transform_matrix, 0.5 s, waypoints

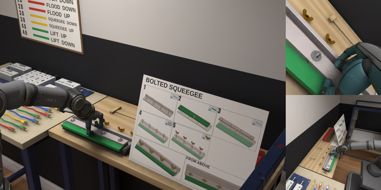R 528 62 31, 0 1 -100, 100 3 1, 14, tips 15 21 91, 15 57 91, 5 38 53. Base. Camera -307 -802 784, 71 54 -45, 60 -80 -2
matrix: -0.028 1.000 0.005 0.528 1.000 0.028 0.008 0.062 0.008 0.005 -1.000 0.031; gripper: 0.014; thumb: 0.015 0.021 0.091; index: 0.015 0.057 0.091; middle: 0.005 0.038 0.053
base: 0.000 0.000 0.000

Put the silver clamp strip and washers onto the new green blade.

matrix: -0.029 1.000 0.003 0.527 1.000 0.029 0.008 0.062 0.008 0.003 -1.000 0.031; gripper: 0.021; thumb: 0.014 0.017 0.091; index: 0.014 0.061 0.091
